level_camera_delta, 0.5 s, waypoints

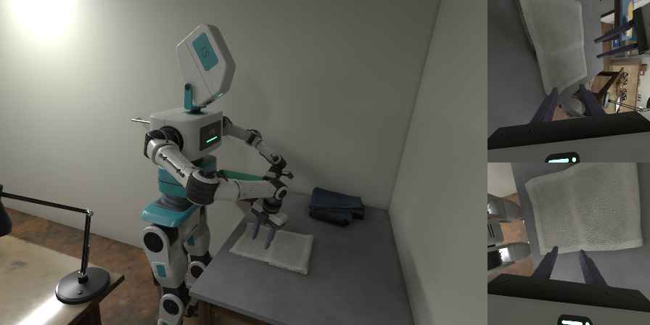R 110 667 1003, -12 97 20, 76 22 -61, 54. L 122 650 1249, -34 67 -66, -28 -74 -61, 54. Base. Camera 751, 2 32 95, 100 -6 0

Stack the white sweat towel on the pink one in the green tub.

R536501498479462482504 L508492493500500500504 B500500500
